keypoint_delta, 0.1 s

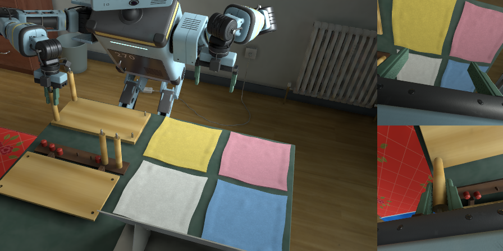R -473 866 1126, -6 98 -19, 96 0 -27, 21. L 133 676 1021, 0 100 0, 96 0 -29, 110. Base. Camera 981, 4 65 76, 100 -7 0

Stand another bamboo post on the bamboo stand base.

R500504500520499494479499506 L500500500 B500500500
